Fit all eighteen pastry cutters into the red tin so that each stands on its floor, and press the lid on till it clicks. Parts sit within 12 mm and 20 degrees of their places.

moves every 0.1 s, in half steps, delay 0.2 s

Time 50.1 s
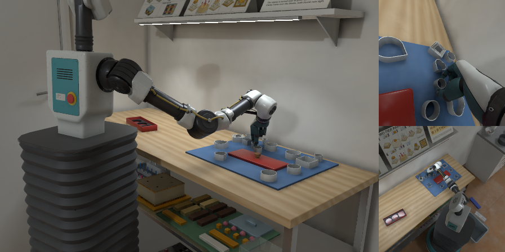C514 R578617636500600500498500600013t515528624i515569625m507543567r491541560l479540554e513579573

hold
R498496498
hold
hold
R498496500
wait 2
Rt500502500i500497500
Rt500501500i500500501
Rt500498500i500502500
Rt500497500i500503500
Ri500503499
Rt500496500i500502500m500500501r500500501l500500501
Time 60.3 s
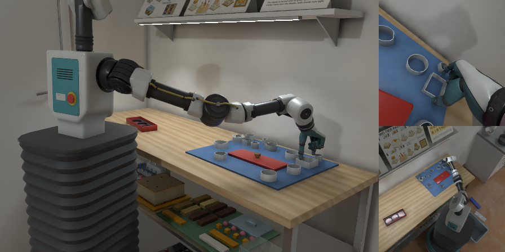C514 R620611582500600500578500563048t515503624i515590626m507544574r490540566l479539560e523563557

R494496501
hold
R494504499500502500500
R494514499500504500500
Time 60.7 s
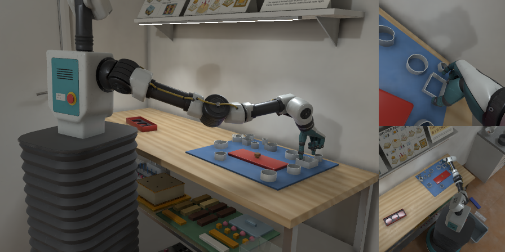C514 R620611582500600500578500563048t515503624i515590626m507544574r490540566l479539560e523562557

R492520501
R492522499t500505500i500496500
R492514499
hold
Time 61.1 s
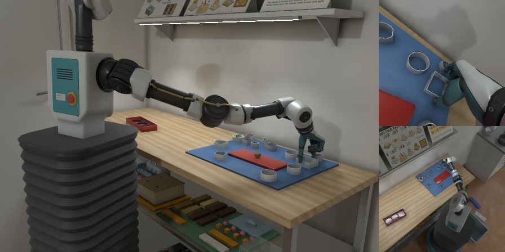C514 R620616582500600500579500562047t515504624i515589626m507544574r490540566l479539560e522563559

Rt500504500i500496500
Rt500504500i500496500
Rt501500500i500501500
R494496499t500504500i500496500m500500499r500500499l500500499
Rt500505500i500495500m500500497r500500497l501500497
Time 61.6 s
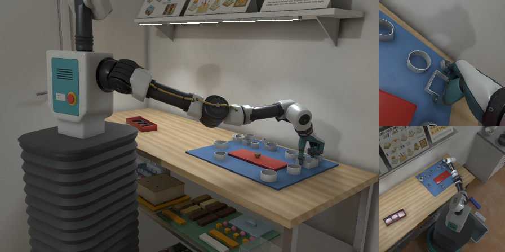C514 R620617582500600500579500562040t515509624i515585626m507544574r490540566l479539560e522563559

R492494501
R492484499t501506500i501495500m500500497r500500497
R492470497m500500497r500500497l500500498
R492456499m500500497l500501498
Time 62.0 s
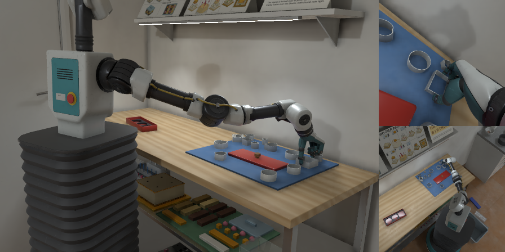C514 R620616582500600500579501562039t515510624i515584626m507544571r490540563l479539557e522563559

R491452503i500495500m500500497r500501498
R481452519500496500500
R464460545502488500500t500505500m500500498r499501499l500501499
R441476575500478500500
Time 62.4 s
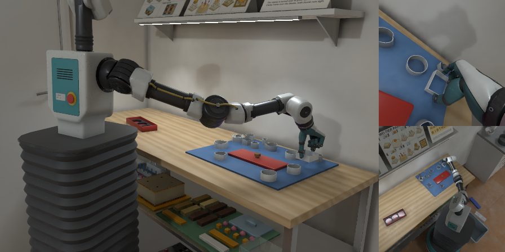C514 R619608584500600500578500562039t515510624i515584626m507544568r491541560l479540555e522563555

R427488597500470500500
R418496612500466500500r500501499l500500499
R417496616502464500500
R418496614502464500500
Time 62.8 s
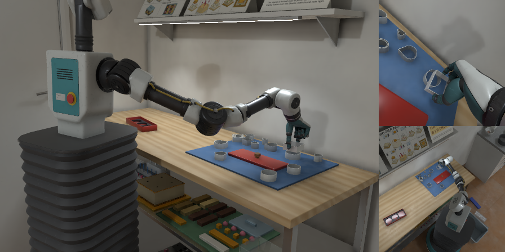C514 R606605603500600499565500576039t515510625i515584626m507544567r490541560l478541554e519570552

R420496612502466500500
R420496614500466502500
R420494614500466502500
R420494614500466500500
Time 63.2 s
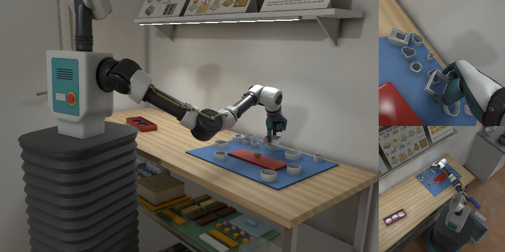C514 R589606626500600500544500590039t515510625i515584626m507544567r490542559l478541553e515578563

R420496612502466500500
R420496614502466500500
R422498611500466500500
R434506592500472500500
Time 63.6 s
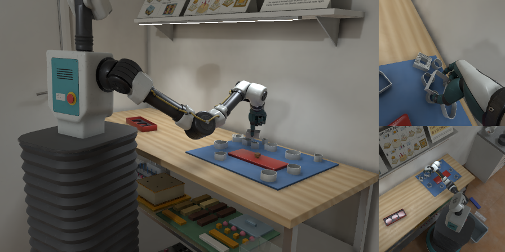C514 R573605650500600500520500598039t515510625i515584626m507544567r490542559l478541553e510581581

R450514567500480500500
R470514535500488500500
R488504512
hold
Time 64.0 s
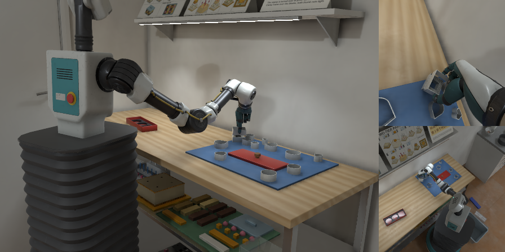C514 R563608665500600500505500600039t515510625i515584626m507544567r490542559l478541553e504581594

hold
hold
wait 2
R500496498
hold
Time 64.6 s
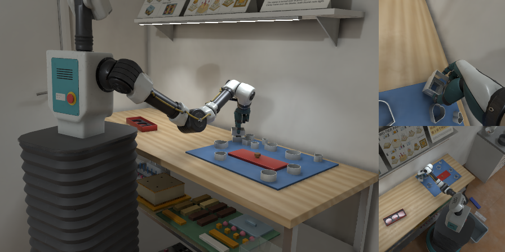C514 R562608665500600500504500600039t515510625i515584626m507544567r490542559l478541553e504581594

R500496498
hold
hold
R496500499500498498500
R496506499
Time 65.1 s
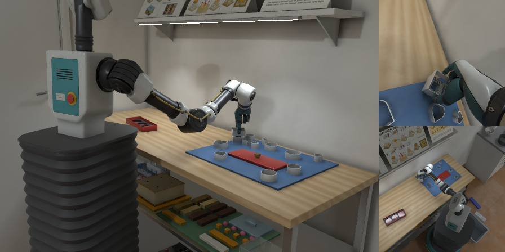C514 R563608665500600500504500600039t515510625i515584626m507544567r490542559l478541553e504581594

R496512499500498500500
R496516499
R496520499
R496524499
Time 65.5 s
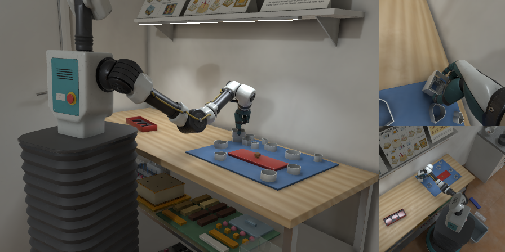C514 R563611665500600500503500600039t515510625i515584626m507544567r490542559l478541553e504582594

R496522499
R498518500
R498508498
hold
